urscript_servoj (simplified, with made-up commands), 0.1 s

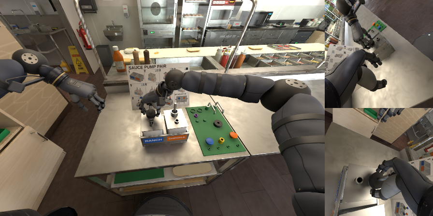R joints 95 20 -94 96 93 -51 2, 493 82 164, 0 -1 -100, 27 96 -1, 52, tips 16 13 124, 24 80 125, 6 80 125, -10 41 65, -21 39 59. L joints 98 76 -85 102 126 -82 -57, 441 322 232, -1 0 -100, -10 100 0, 44, tips 15 -17 124, 23 -76 126, 6 -77 125, -10 -40 66, -21 -39 59. Torso joints 648. Base. Camera 131 4 562, 71 4 -71, 6 -100 0
right: servoj([1.6521, 0.3430, -1.6373, 1.6749, 1.6227, -0.8861, 0.0348])
right: rq_move(118)
right: set_thumb([0.016, 0.013, 0.124])
right: set_index([0.024, 0.080, 0.125])
right: set_middle([0.006, 0.080, 0.125])
right: set_ring([-0.010, 0.041, 0.065])
right: set_little([-0.021, 0.039, 0.059])
left: servoj([1.7074, 1.3348, -1.4898, 1.7770, 2.1940, -1.4315, -1.0018])
left: rq_move(138)
left: set_thumb([0.015, -0.017, 0.124])
left: set_index([0.023, -0.076, 0.126])
left: set_middle([0.006, -0.077, 0.125])
left: set_ring([-0.010, -0.040, 0.066])
left: set_little([-0.021, -0.039, 0.059])
set_torso([0.648])
set_base([0.000, 0.000, 0.0000])

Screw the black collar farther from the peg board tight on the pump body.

right: servoj([1.5859, 0.3010, -1.5540, 1.5182, 1.8848, -1.0164, -0.5163])
right: set_little([-0.021, 0.040, 0.059])
left: servoj([1.7097, 1.3340, -1.4880, 1.7748, 2.1954, -1.4354, -1.0005])
left: set_ring([-0.010, -0.040, 0.065])
set_torso([0.647])
set_base([0.000, 0.000, -0.0002])
